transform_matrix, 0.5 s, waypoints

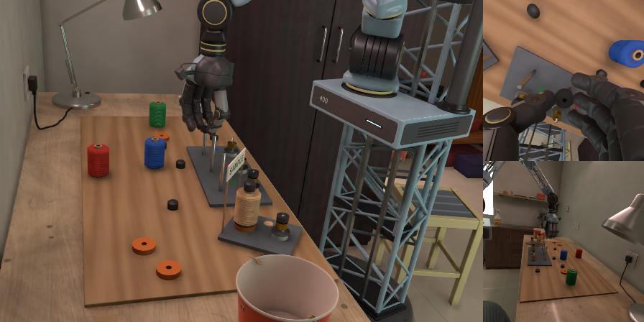R 574 -35 175, 1 0 -100, 14 -99 0, 24, tips 0 -23 175, 30 19 177, 0 24 179, -30 17 177. Camera 1171 1009 623, -52 -75 -41, -85 52 11
matrix: 0.991 0.137 0.007 0.574 0.137 -0.991 0.004 -0.035 0.008 -0.003 -1.000 0.175; gripper: 0.024; thumb: 0.000 -0.023 0.175; index: 0.030 0.019 0.177; middle: 0.000 0.024 0.179; ring: -0.030 0.017 0.177

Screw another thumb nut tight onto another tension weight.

matrix: 0.956 0.294 -0.003 0.462 0.294 -0.956 0.007 -0.039 -0.001 -0.007 -1.000 0.149; gripper: 0.009; thumb: 0.000 -0.018 0.174; index: 0.030 0.018 0.177; middle: 0.000 0.018 0.177; ring: -0.030 0.018 0.177
